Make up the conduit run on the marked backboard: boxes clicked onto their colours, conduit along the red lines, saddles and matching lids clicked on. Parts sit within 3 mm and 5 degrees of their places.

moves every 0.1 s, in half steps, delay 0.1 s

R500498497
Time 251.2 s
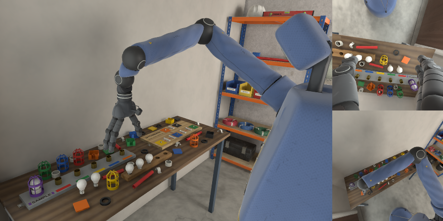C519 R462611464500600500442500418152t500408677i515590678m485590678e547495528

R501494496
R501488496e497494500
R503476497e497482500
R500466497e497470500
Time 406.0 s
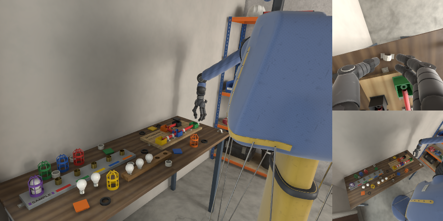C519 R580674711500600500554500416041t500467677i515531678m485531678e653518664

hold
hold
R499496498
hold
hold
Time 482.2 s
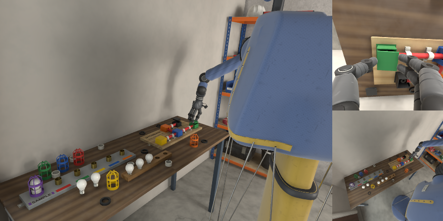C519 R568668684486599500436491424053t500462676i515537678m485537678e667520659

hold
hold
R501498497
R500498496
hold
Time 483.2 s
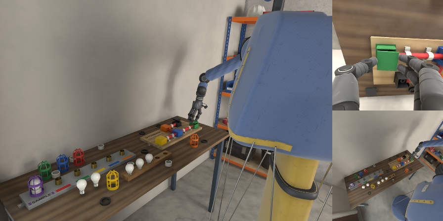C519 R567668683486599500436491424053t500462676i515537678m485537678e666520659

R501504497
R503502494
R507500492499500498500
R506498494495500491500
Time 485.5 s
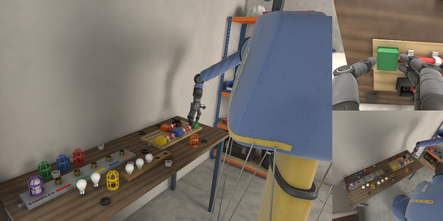C519 R568670683498600501436499423061t500457677i515541678m485541678e656520663

R480480472497500502500
R473488465
R473494465497498504500m500501500
R480500472
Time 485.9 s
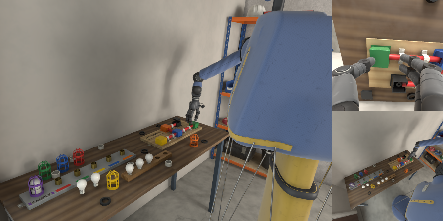C519 R563667678497600500436498423065t500455677i515543678m485543678e656519663

R487504482498500501500
R494508490
R499512494
R503516496
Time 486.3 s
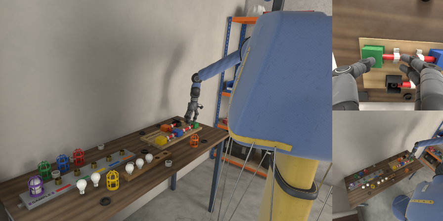C519 R561669675496600499436497423065t500455676i515543678m485543678e653519664

R503524496
R503530498
R503534498
R503534498
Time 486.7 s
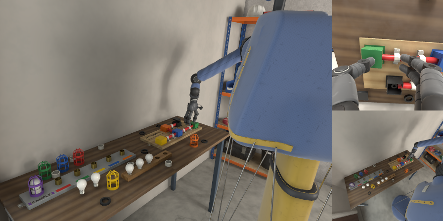C519 R561670675498600502436500423065t500455675i515543678m485543678e650519665

R503530496
R503520498t500500503
R503510498
R503502496t500500504
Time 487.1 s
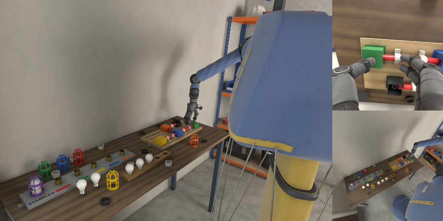C519 R561670675500600503436502423064t500456675i515543678m485543678e648520665

R502498495t500499503
R502500495t500498502
hold
hold
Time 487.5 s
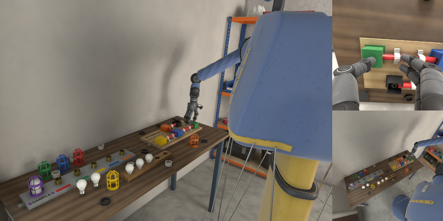C519 R561669675498600500436499423065t500455678i515543678m485543678e651519665

hold
R503484498t500496500i500504500m500504500
R503460501t500495500i500505500
R497434511t500496499
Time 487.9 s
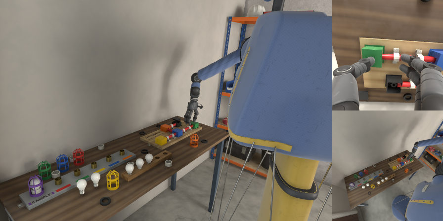C519 R561667675497600499436497423069t500453678i515544678m485545678e652519664

R489420522t500499499m500502500
R479424544
R468436566501500497500
R457454591
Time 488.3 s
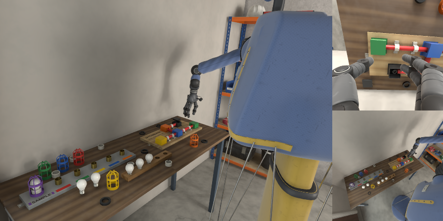C519 R558652682496600499436496423074t500451677i515547678m485547678e657518662

R450468606500500496500
R449482614502500495500
R447490614
R449496614
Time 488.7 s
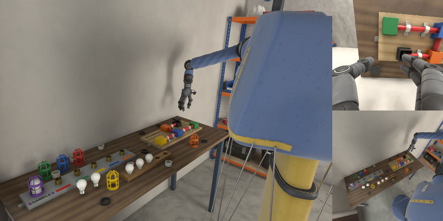C519 R547647705498600498436497423074t500451677i515547678m485547678e644518666

R451500608503500498500
R457504595505500497500e389504514
R464508578
R476512555
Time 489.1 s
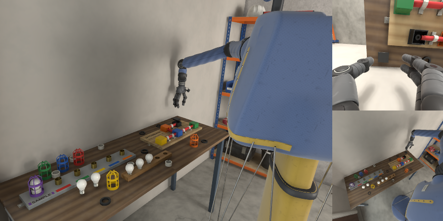C519 R538649727500600498436499423074t500451677i515547678m485547678e623519670

R490518531
R500520512
R501516502
R503510496
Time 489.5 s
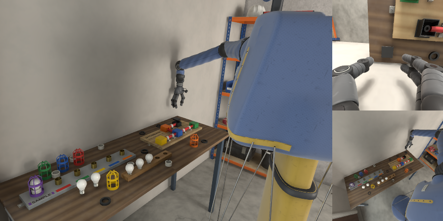C519 R535653733500600499436500423074t500451677i515547678m485547678e614520670

hold
hold
hold
R503508498
R505520497
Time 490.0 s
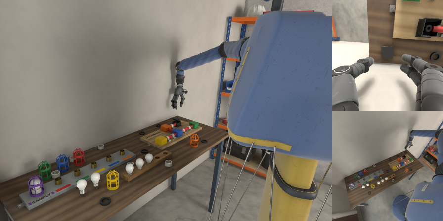C519 R535654733500600500436500423074t500451677i515547678m485547678e613520670

R505532497
R504538495
R503548496
R503554496
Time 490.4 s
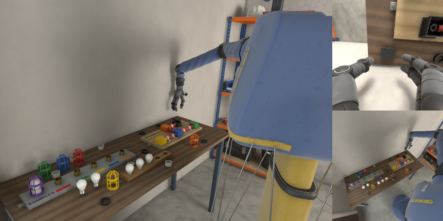C519 R536661733500600500436500423074t500451677i515547678m485547678e611522670

R501556497
R501554497
R503550496
R503544496
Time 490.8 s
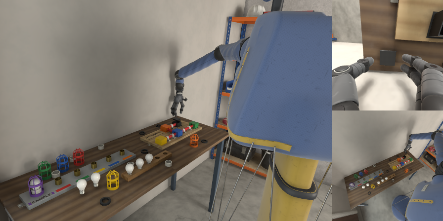C519 R536673733500600500436500423074t500451677i515547678m485547678e605527670

R503536496
R501528497e465522495
R501518497e469516494
R501510497
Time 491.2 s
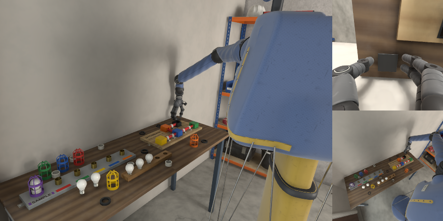C519 R536682733500600500436500423074t500451677i515547678m485547678e601531669

R503504496
hold
R503498498
hold
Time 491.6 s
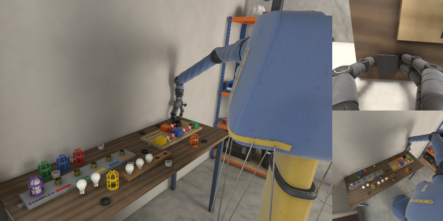C519 R536684733500600500436500423074t500451677i515547678m485547678e600531669

Rt500504499i500496500m500496500
Rt500512499i500488500m500488500
R501496497
Rt500510500i500488500m500488500
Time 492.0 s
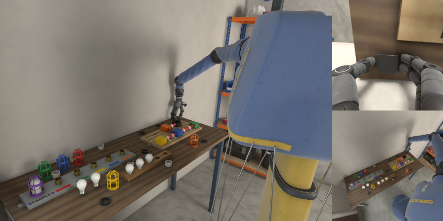C519 R536684733500600500436499423061t500458676i515542678m485542678e600531669

Rt500502500i500499500m500499500
R503496498t500505499i500498499m500498499
Rt500508498i500496499m500496499
hold
Rt500508498i500493499m500493499
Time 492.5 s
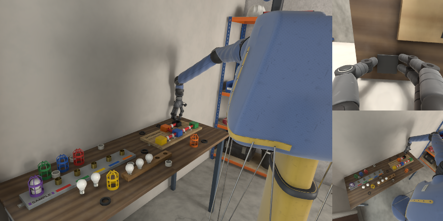C519 R536684733500600500436500423054t500462676i515538678m485539678e600531669

Rt500508499
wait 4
R503496496
hold
hold
hold
R503486496
R503474496500498500500
R503458496500490500500
